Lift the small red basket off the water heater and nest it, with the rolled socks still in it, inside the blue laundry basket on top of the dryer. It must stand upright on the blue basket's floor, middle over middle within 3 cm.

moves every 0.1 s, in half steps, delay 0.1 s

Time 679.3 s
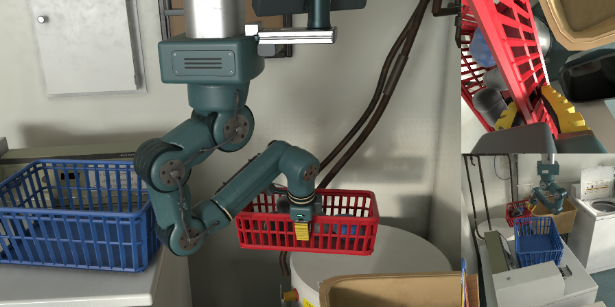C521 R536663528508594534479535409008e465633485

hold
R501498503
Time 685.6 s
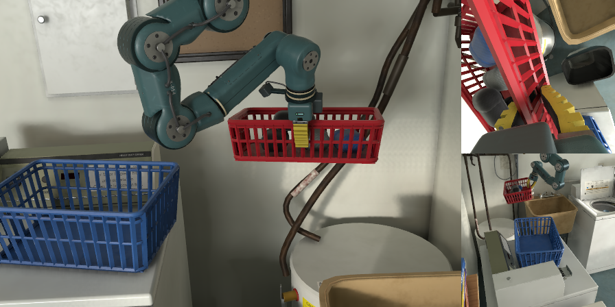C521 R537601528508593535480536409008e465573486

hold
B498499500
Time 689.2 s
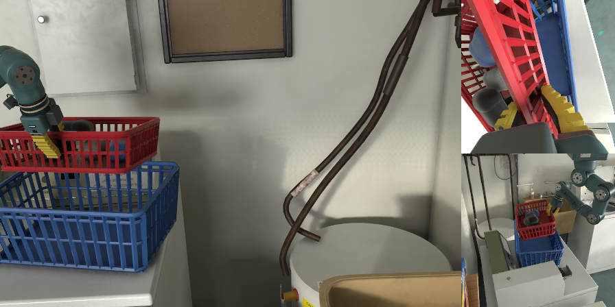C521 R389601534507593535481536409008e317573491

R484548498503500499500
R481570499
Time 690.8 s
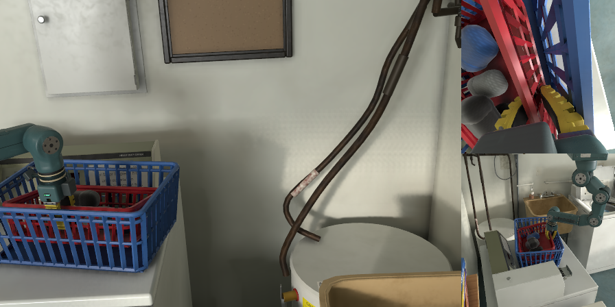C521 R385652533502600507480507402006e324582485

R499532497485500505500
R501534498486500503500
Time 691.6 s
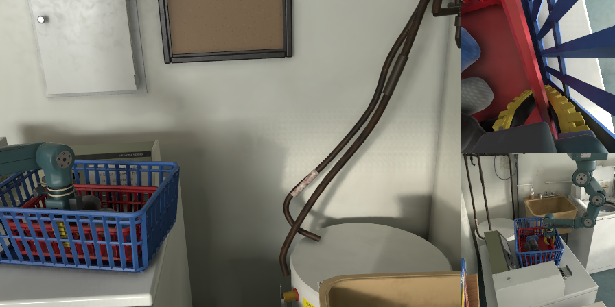C521 R385664533499600493479493402005e331586490

R500498500497500501500
hold
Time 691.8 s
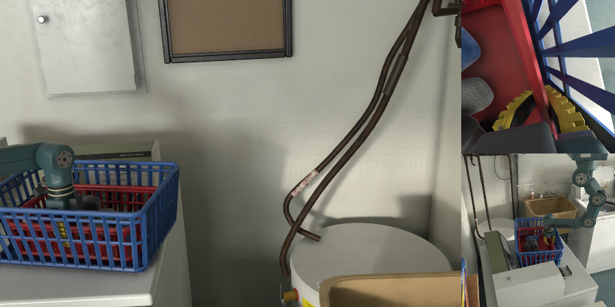C521 R385664533499600493479493402005e331586490

hold
R500500500498500499520
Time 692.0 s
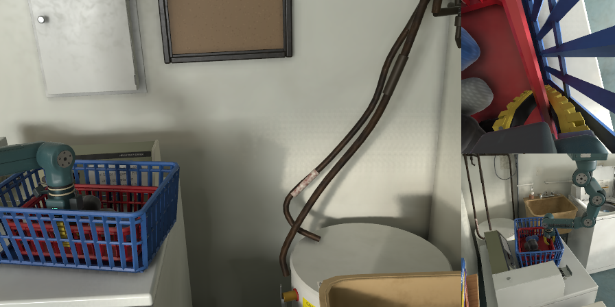C521 R385664533498600492479492402005e332587491

hold
hold
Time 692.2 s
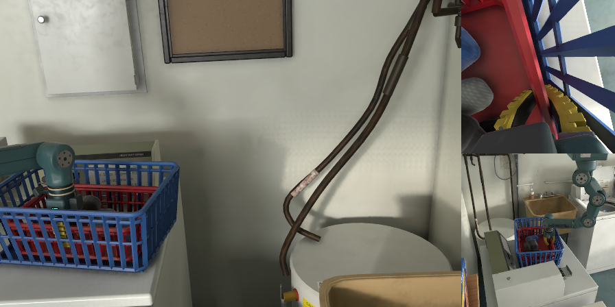C521 R385664533499600492479491403015e332587491

hold
R499498497499500502500
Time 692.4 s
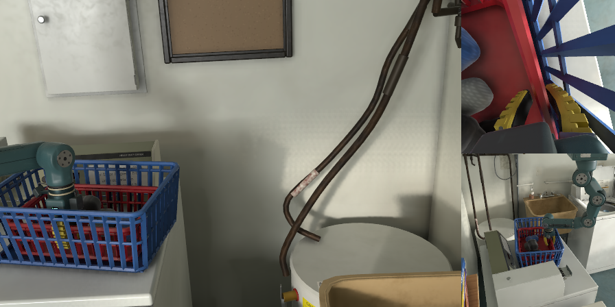C521 R385664533499600491479491403027e332587491

R499484497493500502500
R500466496488500502500
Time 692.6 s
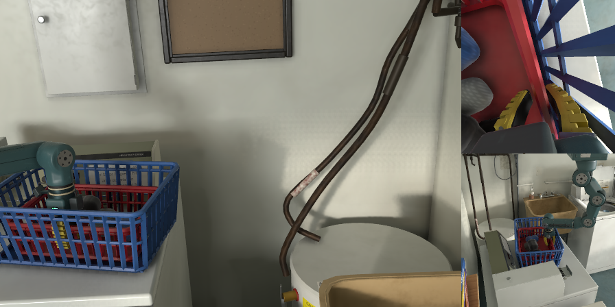C521 R385664533498600491479490403027e332587491

R500444496490500503500
R498426495
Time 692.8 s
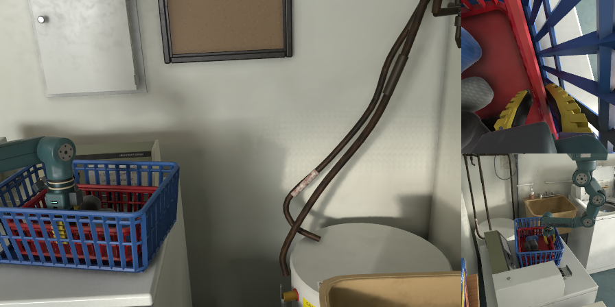C521 R385659533498599486480486403027e332586491

R500416500507500498500
R502414507519500497500
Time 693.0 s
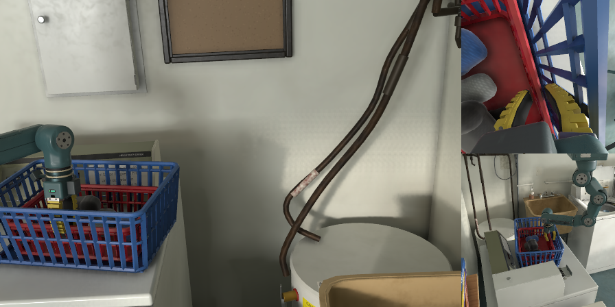C521 R385651532497599486480486403027e332585491

R501414509526500495500
R502414512527500496500
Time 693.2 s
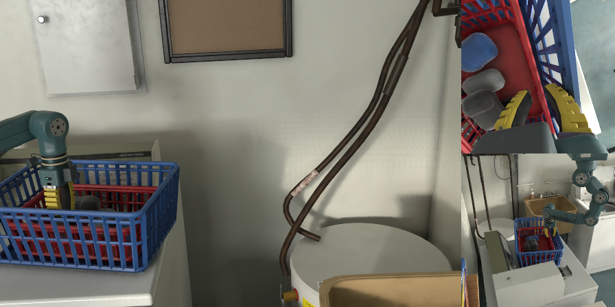C521 R385641533499600494480494402027e330583488

R502424512525500497500
R504436512521500495500
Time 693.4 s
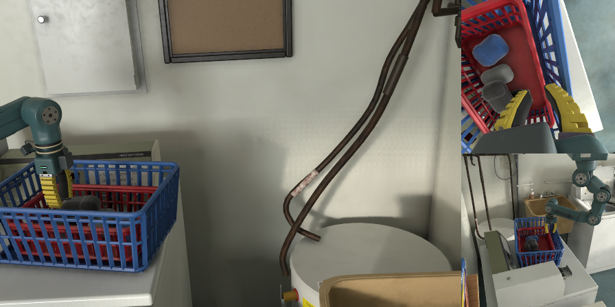C521 R385632534501600504479504402027e326580486

R502462505
R501486503504500500500
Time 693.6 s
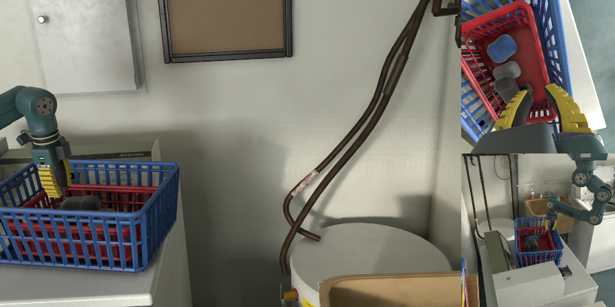C521 R385626535503599511480511403027e324579485

hold
hold
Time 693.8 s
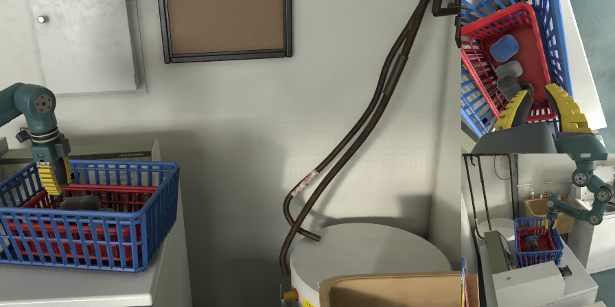C521 R386626535503599512480512403027e324578485

R500476500510500497540
R499452502517500496540
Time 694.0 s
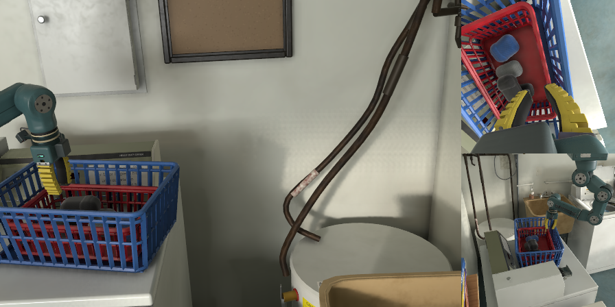C521 R386625535503599512480513403027e324578485

R499448502519500497540
R503460503516500498540
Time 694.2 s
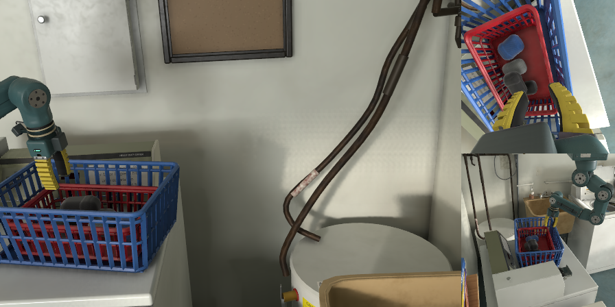C521 R385619536504598520480520404049e322577484

R502478501510500497536
Re505526504
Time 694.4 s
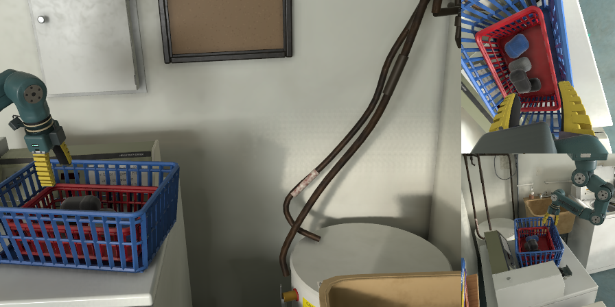C521 R386616536505597525480525405076e320576484

hold
Re509520506
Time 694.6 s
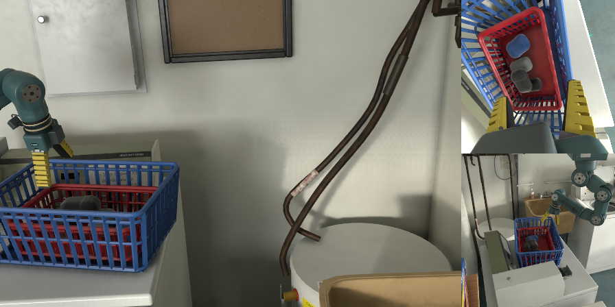C521 R386615536506596526480526406092e319577484

R498500499
hold
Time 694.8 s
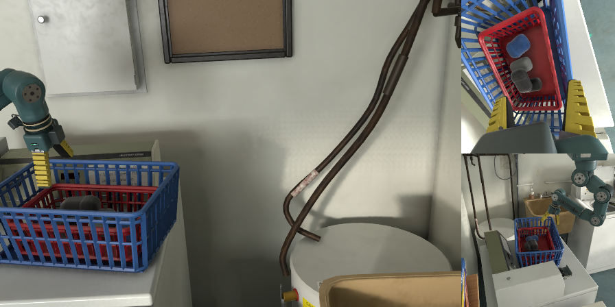C521 R386615536506597525480526406092e319578485

hold
hold
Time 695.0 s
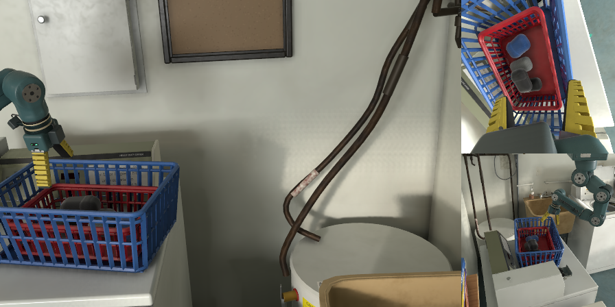C521 R386615536506597525480526405092e319578484

hold
hold
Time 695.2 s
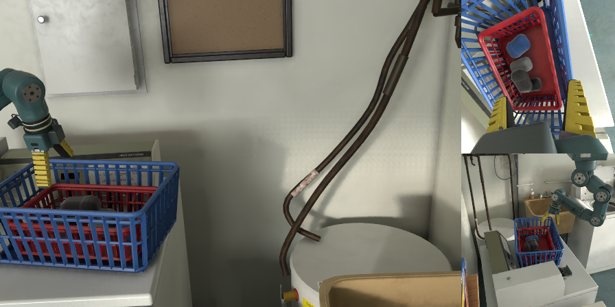C521 R386615536506597525480526405092e319578484

hold
hold
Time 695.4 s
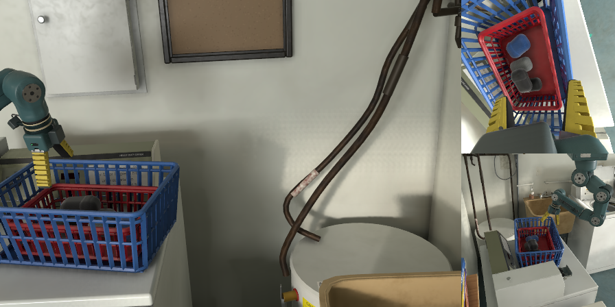C521 R386615536506597525480526405092e319578484

hold
hold
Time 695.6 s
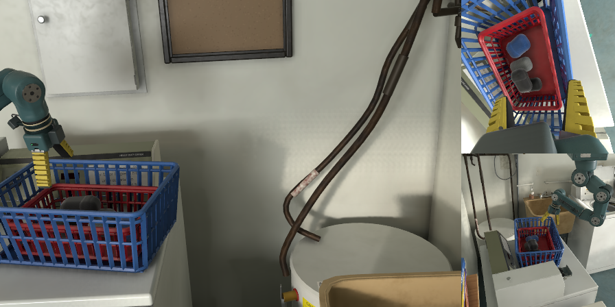C521 R386615536506597525480526405092e319578484

done
